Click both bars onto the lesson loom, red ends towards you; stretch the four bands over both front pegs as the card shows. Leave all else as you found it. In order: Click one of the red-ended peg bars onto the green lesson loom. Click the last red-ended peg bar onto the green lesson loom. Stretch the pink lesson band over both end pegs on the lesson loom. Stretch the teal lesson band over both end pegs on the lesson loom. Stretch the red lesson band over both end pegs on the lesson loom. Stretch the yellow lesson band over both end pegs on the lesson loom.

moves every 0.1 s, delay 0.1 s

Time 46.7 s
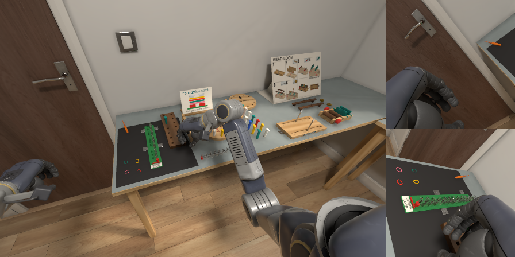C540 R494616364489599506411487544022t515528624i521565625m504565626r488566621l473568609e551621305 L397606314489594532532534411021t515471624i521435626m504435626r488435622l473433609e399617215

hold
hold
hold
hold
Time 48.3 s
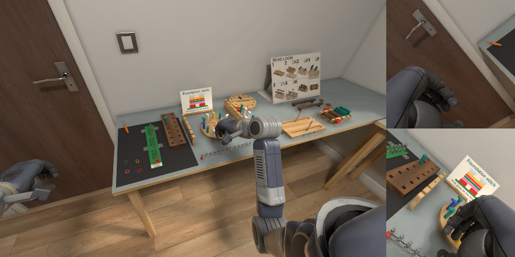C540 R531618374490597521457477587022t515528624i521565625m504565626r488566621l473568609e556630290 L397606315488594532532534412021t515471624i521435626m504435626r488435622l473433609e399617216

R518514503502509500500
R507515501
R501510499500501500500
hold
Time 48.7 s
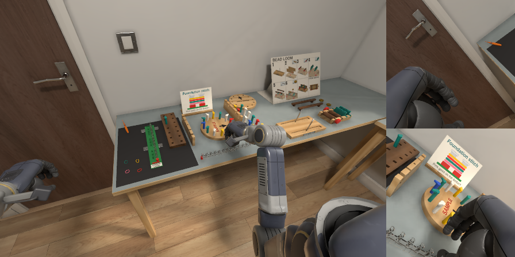C540 R539624376492597525470474592022t515528624i521565625m504565626r488566621l473568609e556633284 L397606315488594532532534412021t515471624i521435626m504435626r488435622l473433609e399617216

hold
hold
R499512505500499500500
R497524510
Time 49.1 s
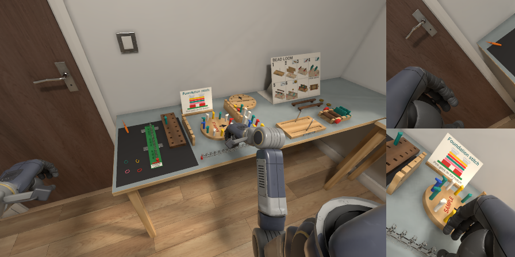C540 R539625376492597525471474592022t515528624i521565625m504565626r488566621l473568609e555633283 L397606315488594532532534412021t515471624i521435626m504435626r488435622l473433609e399617216

R496529511500499500500
R496528509501499499500
R498524505501499500500
R500519501
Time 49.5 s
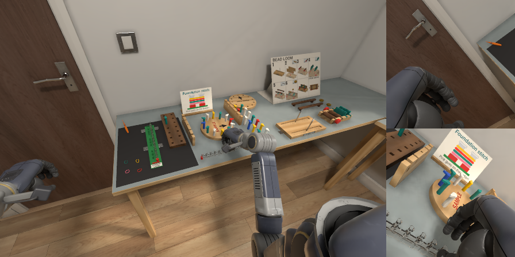C540 R537636380492597524469474592022t515528624i521565625m504565626r488566621l473568609e554634279 L397606315488594532532534412021t515471624i521435626m504435626r488435622l473433609e399617216

R501514500
R501511499
R500506499
hold
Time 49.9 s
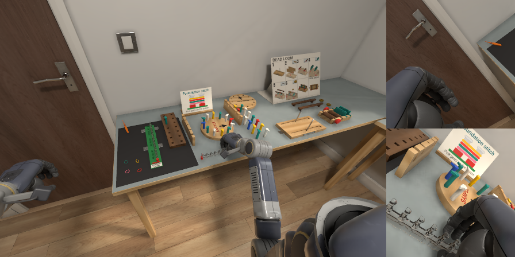C540 R537643381492597525469474591022t515528624i521565625m504565626r488566621l473568609e553635276 L397606315488594532532534412021t515471624i521435626m504435626r488435622l473433609e399617216

hold
R501500499
Rt500503500i500496500m500495499r500497500l500496500
Rt500504500i500495500m500494499r500496500l500495500
Rt500504500i500495500m500494500r500496500l500495500
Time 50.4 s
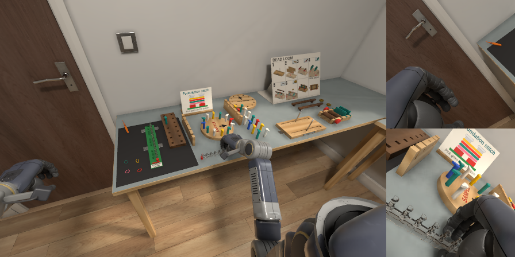C540 R537644381492597525469474591018t515530624i521563626m504563625r488565621l473566609e553635276 L397606315488594532532534412021t515471624i521435626m504435626r488435622l473433609e399617216

Rt500504500i500494500m500495500r500496500l500494500
Rt500504500i500495500m500495500r500496500l500495500
Ri500494500m500495500r500496500l500494500
Rt500499500i500494500m500500499r500496500l500494500
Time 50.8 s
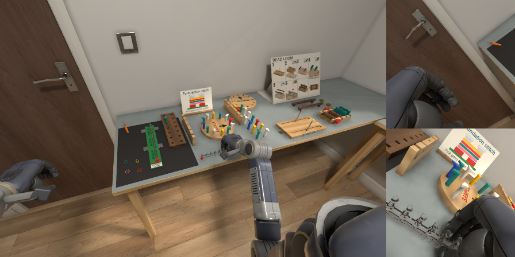C540 R537644381492597525469474591009t515533625i521557626m504557626r488560621l473559609e553635276 L397606315488594532532534412021t515471624i521435626m504435626r488435622l473433609e399617216

Rt500506498i500496498m500498498r500492500l500495500
Rt501514496i499495497m500497498
Rt502520493i499493496m500495498r500498499
Rr500497499
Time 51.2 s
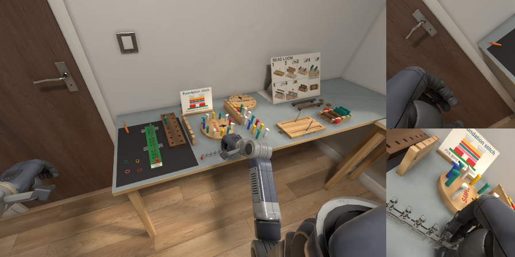C540 R537644381492597525469474591007t515533624i521555625m504556625r487555622l473554610e553635276 L397606315488594532532534412021t515471624i521435626m504435626r488435622l473433609e399617216

Ri499491497l500499500
Rt500516494i499490496r500498499
Rr501497499
Ri500489496
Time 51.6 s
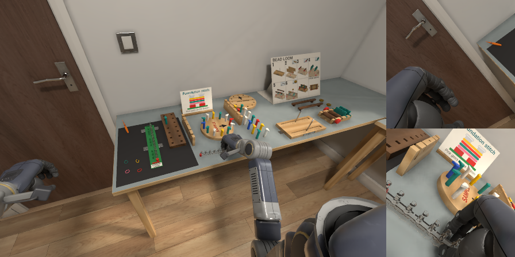C540 R537644381492597525469474591006t516536624i520557626m503556625r487554621l473553610e553635276 L397606315488594532532534412021t515471624i521435626m504435626r488435622l473433609e399617216

R500498500
R500491500
R500484500
R501478499
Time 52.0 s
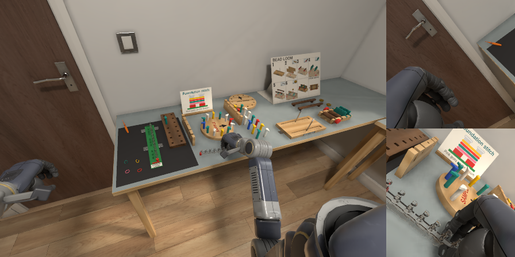C540 R537642381492597525469474591006t516535624i521557626m503556625r488554622l473553609e553635277 L397606315488594532532534412021t515471624i521435626m504435626r488435622l473433609e399617216

R500473499
R498464499500499500500
R493458497500498500500
R477465492500494500500
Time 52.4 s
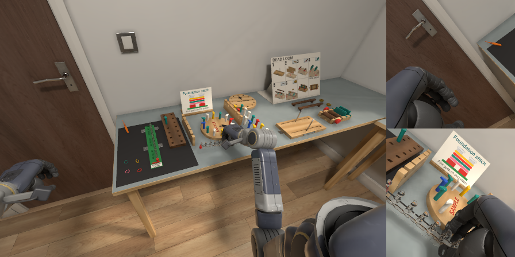C540 R536628381491597525468474591006t516535624i521557626m503556625r488554622l473553609e555633283 L397606315488594532532534412021t515471624i521435626m504435626r488435622l473433609e399617216

R461476488499489500500
R454487486499487500500e499496510
R451494485499487500500
R450498484500487500500t499516494
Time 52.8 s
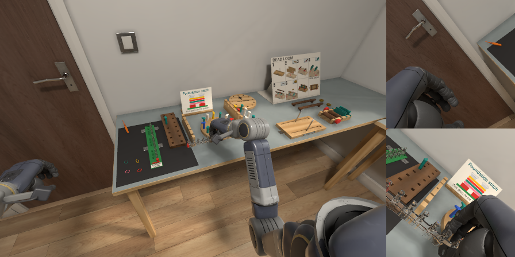C540 R520619375488597522454475585006t516535624i521557626m503556625r488554622l473553609e555631290 L397606314488594532532534412021t515471624i521435626m504435626r488435622l473433609e399617216

R450498484500486500500
R451498484499486500500
R451498485499486500500
R450498485500486500500
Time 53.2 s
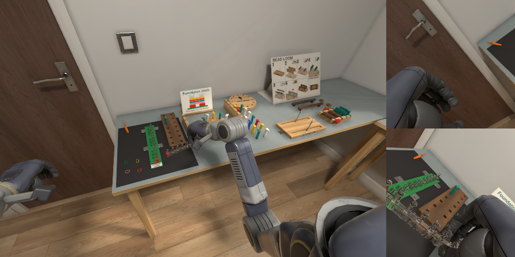C540 R497619368485597518437476574006t516535624i521557626m503556625r488554622l473553609e551630293 L397606314488594532532534412021t515471624i521435626m504435626r488435622l473433609e399617216

R451497485500486500500
R457497487500485500500
R465497490499483500500t498515494
R476497494499481500500
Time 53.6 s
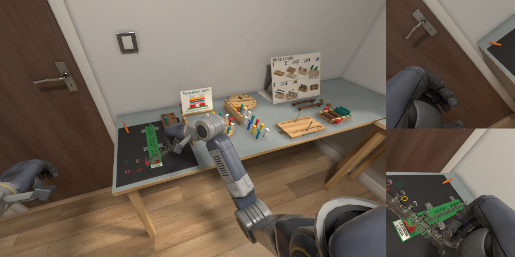C540 R477618362482597514422477558006t516535624i521557626m503556625r488554622l473553609e546627298 L397606314488594532532534412021t515471624i521435626m504435626r488435622l473433609e399617216

R486497497500481500500
R494497500500482500500
R499496502500482500500
R501496502500481500500
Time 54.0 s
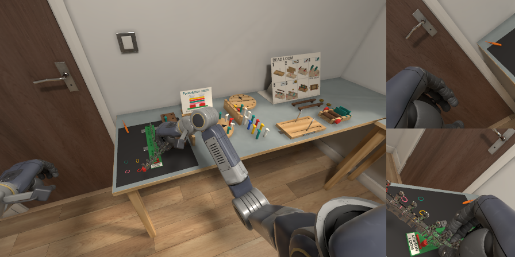C540 R471617360480598508408478534006t516535624i521556625m503556625r488554622l473553609e545622305 L397606314488594532532534412021t515471624i521435626m504435626r488435622l473433609e399617216

R501497502500481500500
R501497502500481499500
R501497502500483499500
R501498501500490500500
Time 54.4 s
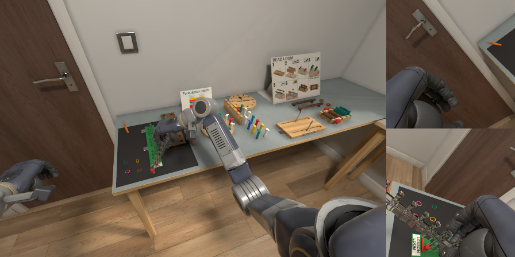C540 R471616361479598502402479506006t516535624i521556625m503556625r488554622l473553609e544616311 L397606314488594532532534412021t515471624i521435626m504435626r488435622l473433609e399617216

hold
R501499499
R501499499500500500500t498516495m501496498r500497498
B501500500
B507498500
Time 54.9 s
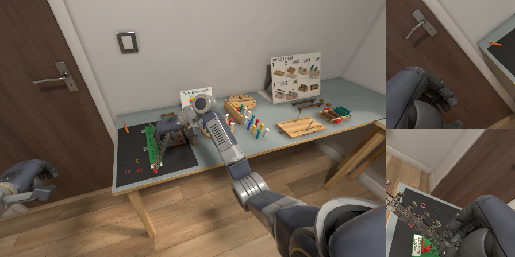C540 R471616362479598500402479501006t515535624i521556625m504555624r488554622l473553609e544614314 L397606314488594532532534412021t515471624i521435626m504435626r488435622l473433609e399617216

B519495500
B532491500
B542489500
B548487500
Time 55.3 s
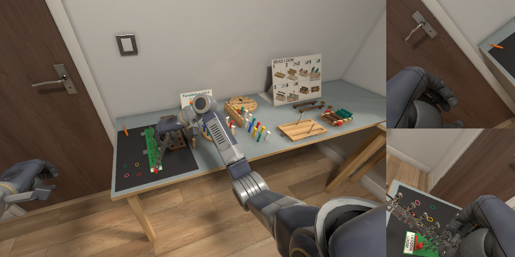C540 R471615363479598501402479501006t515534624i521556625m504555624r487554621l473553609e544614316 L396606315488594533532535412021t515471624i521435626m504435626r488435622l473433609e399618218

B549487500
B545488500
R501497497 B537490500
B527493500
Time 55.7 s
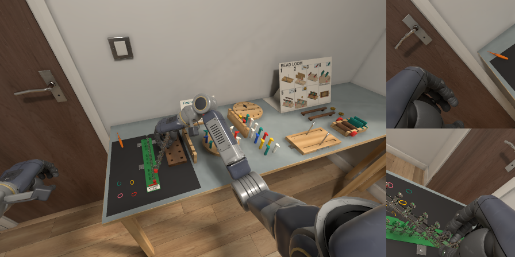C540 R471616361479598500402479501006t515534624i521556625m504555624r487554621l473553609e544614313 L397606314488594532532534411021t515471624i521435626m504435626r488435622l473433609e399617215

B514496500
hold
hold
hold
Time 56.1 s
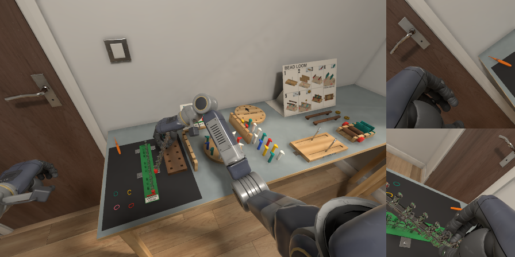C540 R471616361479598500402479501006t515534624i521556625m504555624r487554621l473553609e544614312 L397606313488594532532534411021t515471624i521435626m504435626r488435622l473433609e399617214

hold
hold
hold
hold
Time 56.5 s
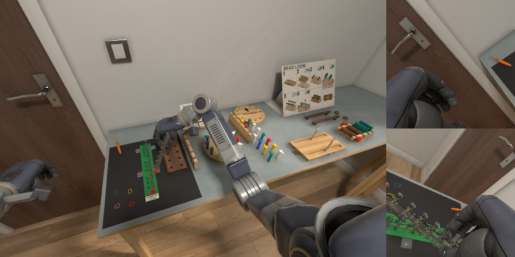C540 R471616362479598500402479501006t515534624i521556625m504555624r487554621l473553609e544614314 L397606314489594532532534412021t515471624i521435626m504435626r488435622l473433609e399617216

hold
hold
R499500499501499500500
R490504496503494500500
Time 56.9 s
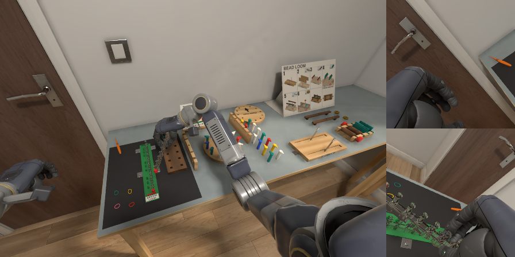C540 R471615362479598500402479501006t515534624i521556625m504555624r487554621l473553609e544614314 L397606314488594532532534412021t515471624i521435626m504435626r488435622l473433609e399617216

R480507492505489499500
R474509490507486499500
R473510490508484500500
R473511490508484501500
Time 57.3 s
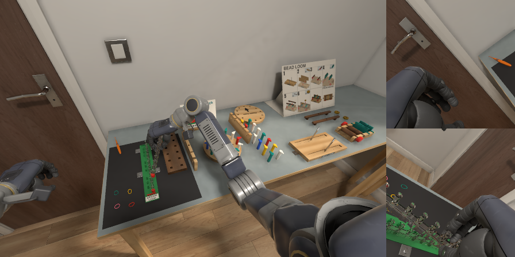C540 R463618359480598504403481485006t515534624i521556625m504555624r487554621l473553609e540613314 L397606314488594532532534412021t515471624i521435626m504435626r488435622l473433609e399617216

R474512491507485501500
R477516492506487501500
R482519493505489502500
R491519495503494502500
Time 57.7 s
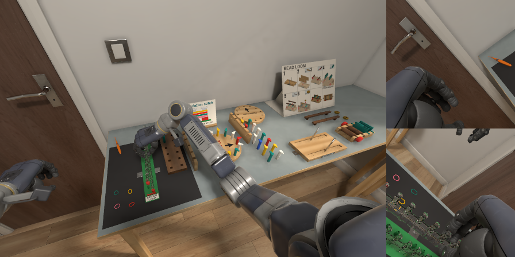C540 R452624355477597509409483462006t515534624i521556625m504555624r487554621l473553609e535611315 L397606314488594532532534412021t515471624i521435626m504435626r488435622l473433609e399617216

R498516498
R501509499501500500500
hold
hold
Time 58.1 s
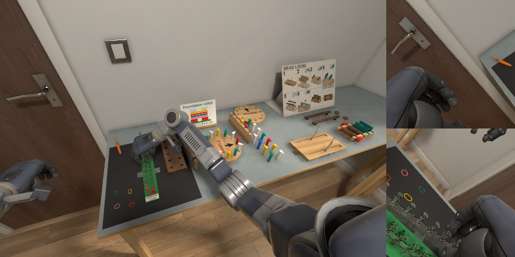C540 R449631354475596511412483456006t515534624i521556625m504555624r487554621l473553609e534613313 L397606314488594532532534412021t515471624i521435626m504435626r488435622l473433609e399617216

hold
hold
hold
R502499500
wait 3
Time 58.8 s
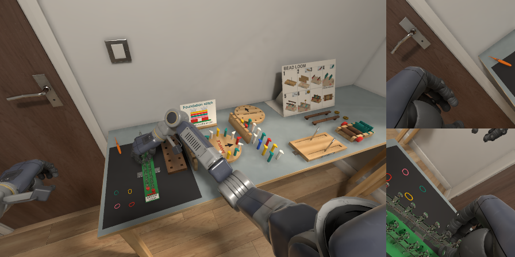C540 R449631354475596511412483456006t515534624i521556625m504555624r487554621l473553609e534613313 L397606314488594532532534412021t515471624i521435626m504435626r488435622l473433609e399617216

R499502499501503494500
R497505498502505488500
R496506497504505487500
R497506497504504489500
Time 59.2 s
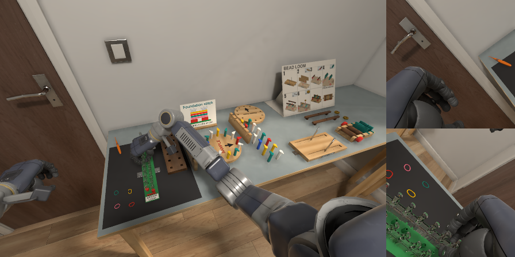C540 R449633354487598514409494460006t515534624i521556625m504555624r487554621l473553609e533611314 L397606314488594532532534412021t515471624i521435626m504435626r488435622l473433609e399617216

R499505498503502494500
R501504499
R502503499
R501502500500499500500
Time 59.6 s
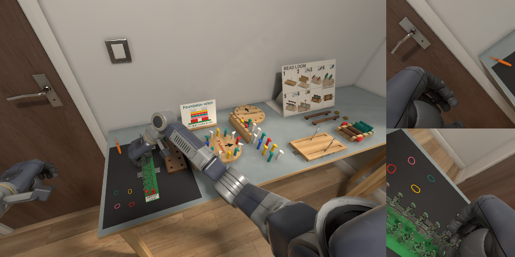C540 R448635354495598518407503462006t515534624i521556625m504555624r487554621l473553609e531610315 L397606314488594532532534412021t515471624i521435626m504435626r488435622l473433609e399617216

R501501500500498500500
R501500499500496500500
R502500499500496500500
R502499499500497500500
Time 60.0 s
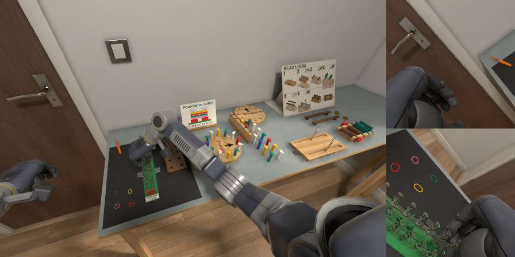C540 R448636354495598518409503459006t515535624i521556625m504555624r487554621l473553609e531610315 L397606314488594532532534412021t515471624i521435626m504435626r488435622l473433609e399617216

R501500500500498500500
R501501500499499501500t499517494i499491497m500497499r501499500
R502502500498500503500
R503502501497501506500
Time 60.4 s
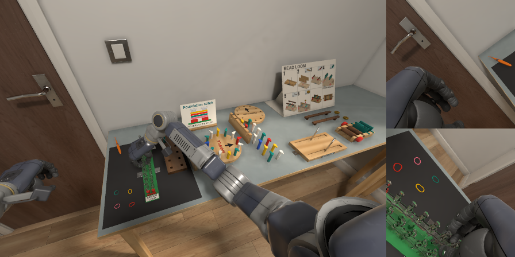C540 R448637354494598517410501456006t515535624i521556626m504555624r488554621l473553609e530609315 L397606314488594532532534412021t515471624i521435626m504435626r488435622l473433609e399617216

R503502501496501507500
R503502501496501506500
R502502500498501504500
R502501499
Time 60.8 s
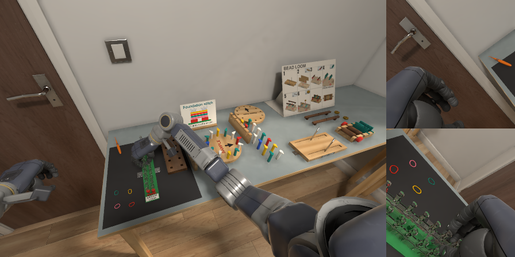C540 R449638355485598511410491458006t515535624i520557626m504556625r488555622l473553609e532612314 L397606314488594532532534412021t515471624i521435626m504435626r488435622l473433609e399617216

hold
hold
R502492499499499503500
R503484499499499506500
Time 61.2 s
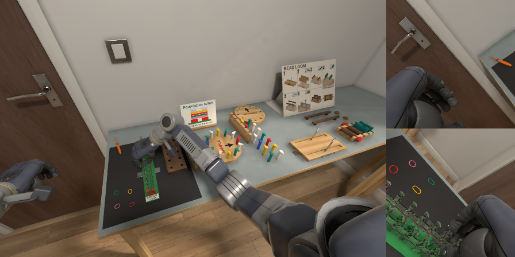C540 R449638354484598511410490458006t515535624i520557626m504556625r488555622l473553609e533612313 L397606314489594532532534412021t515471624i521435626m504435626r488435622l473433609e399617216

R504482500500499506500
R503487500500499505500
R502493500
hold
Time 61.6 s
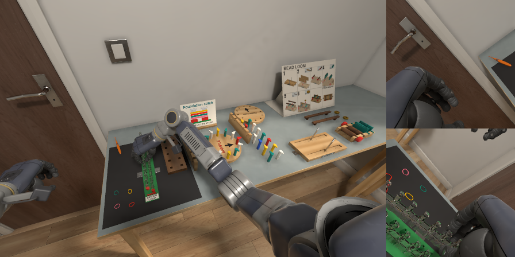C540 R449631355476597510412482457006t515535624i520557626m504556625r488555622l473553609e534613313 L397606314488594532532534412021t515471624i521435626m504435626r488435622l473433609e399617216

hold
hold
Rt500515495i500490496m500495498r500497498
hold
hold
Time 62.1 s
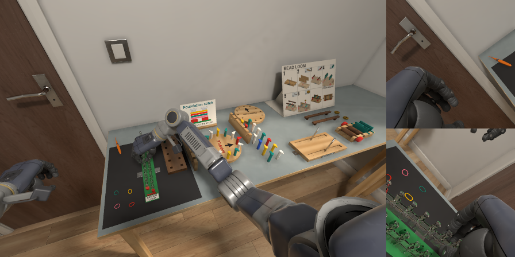C540 R450631355476597510412482457006t515535624i521556626m504555625r488554621l473553609e534613313 L397606314488594532532534412021t515471624i521435626m504435626r488435622l473433609e399617216

R498502497503502494500r500499500
R495505496506504488500
R495506497507504488500
R497506498505503490500
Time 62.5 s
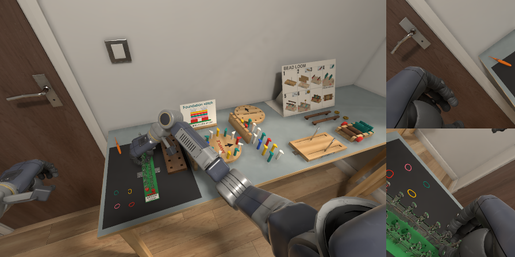C540 R448633354487598516409495459006t515535624i521556625m503555625r488554621l473553609e532612314 L397606314488594532532534412021t515471624i521435626m504435626r488435622l473433609e399617216

R499506498503502494500
R501505499
R502503499500500500500
R502502500500499500500
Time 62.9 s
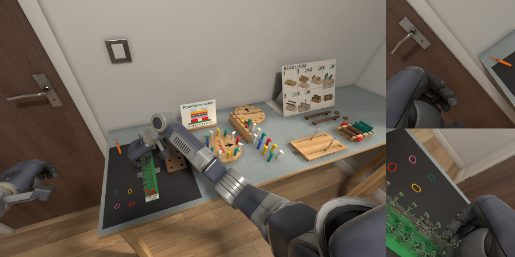C540 R448636354495598521408503462006t515535624i521556625m503555625r488554621l473553609e531611314 L397606314488594532532534412021t515471624i521435626m504435626r488435622l473433609e399617216

R501501500500497500500
R501500499500496500500
R501499499500497501500
R502499500500497501500
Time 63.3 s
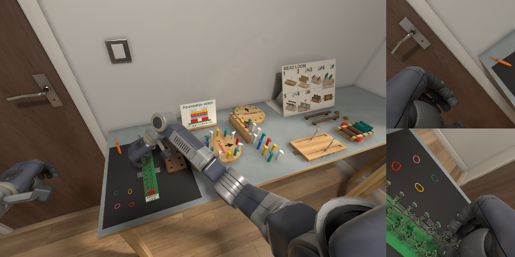C540 R448636354494598520409503458006t515535624i521556625m503555625r488554621l473553609e531611314 L397606314488594532532534412021t515471624i521435626m504435626r488435622l473433609e399617216

R502500500500498500500
R501501500499499500500
R502502500498500503500
R503502500497501506500
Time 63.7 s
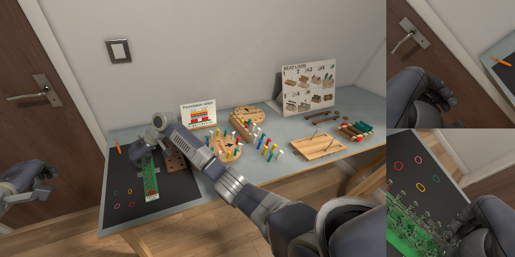C540 R448637354493598519410502456006t515535624i521556625m503555625r488554621l473553609e530610315 L397606314488594532532534412021t515471624i521435626m504435626r488435622l473433609e399617216

R503502501496501507500
R503502501496501506500
hold
R502501499499500501500
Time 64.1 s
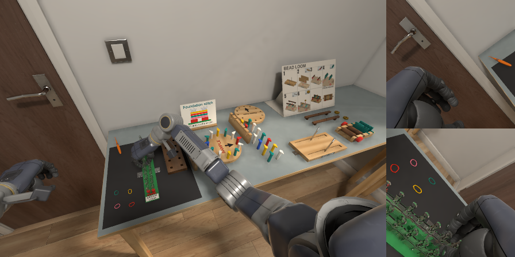C540 R449638354484598514410491457006t515535624i521556625m503555625r488554621l473553609e532612313 L397606314488594532532534412021t515471624i521435626m504435626r488435622l473433609e399617216

hold
hold
Rt500512496i500493497m501497498
Rt500504499i500498499m500499499r500499500
Rt500499500i500501500m500501500r500501500l500501500
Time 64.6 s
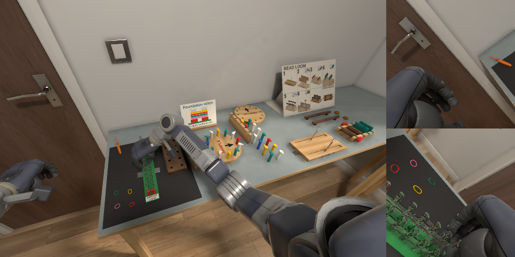C540 R449638354484598513410491457006t515535624i521556625m504556625r488554621l473553609e532613313 L397606314488594532532534412021t515471624i521435626m504435626r488435622l473433609e399617216

Rt500497500i500502500m500502500r500502500l500503500
Rt500496500i500503500m500503500r500503500l500504500
Rr500503500
hold
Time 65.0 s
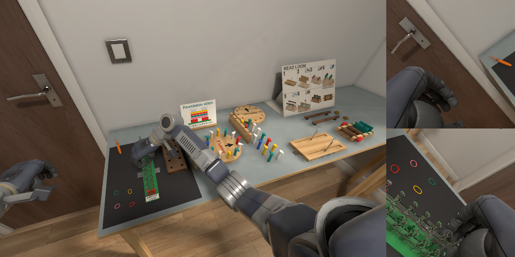C540 R449638354484598513410491457010t514534624i521559626m504558625r487557622l473555609e532613313 L397606314489594532532534412021t515471624i521435626m504435626r488435622l473433609e399617216

Rt501495501
hold
Rt502494501
Rt502494501
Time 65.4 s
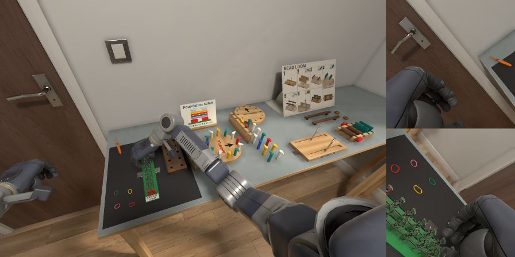C540 R449638354484598513410491457012t513533624i521561626m503560625r487559622l473557609e532613313 L397606314488594532532534412021t515471624i521435626m504435626r488435622l473433609e399617216

hold
hold
Rt503496501
R500497500498502498500t503496501
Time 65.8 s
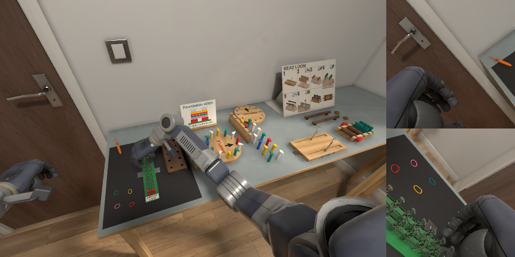C540 R449638354484598513410491457014t514531624i521561626m503560625r487559622l473557609e532613313 L397606314488594532532534412021t515471624i521435626m504435626r488435622l473433609e399617216

R498492501494504494500
R494492500492505491500
R489496498491506490500
R488502498493505493500t499503500i500501500m500501500r500503500l500506500
